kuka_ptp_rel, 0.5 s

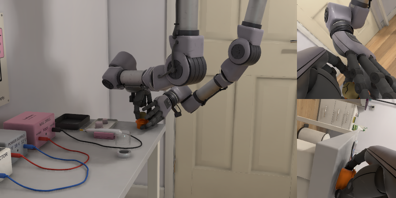R joints 1 -8 48 -111 75 -21, 352 72 17, 55 73 -41, -79 62 4, 68, tips 20 37 125, 24 86 126, 5 153 102, -20 145 97, -43 116 92. L joints -8 2 92 -141 75 99, 341 78 55, 0 0 -100, -27 96 0, 32, tips 15 -14 124, 23 -79 126, 5 -43 74, -11 -40 66, -27 -38 59. Torso joints 639. Base. Camera -679 1114 455, 67 -70 -23, -72 -69 0

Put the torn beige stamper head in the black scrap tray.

R: GRIP(53.3)
L: PTP_REL {A1 -0.02, A2 -0.08, A3 0.04, A4 -0.17, A5 -0.57, A6 0.80}
L: GRIP(9.3)
L: SET_thumb({thumb_x 0.0, thumb_y -15.8, thumb_z 0.1})
L: SET_index({index_x -1.1, index_y 17.9, index_z 0.1})
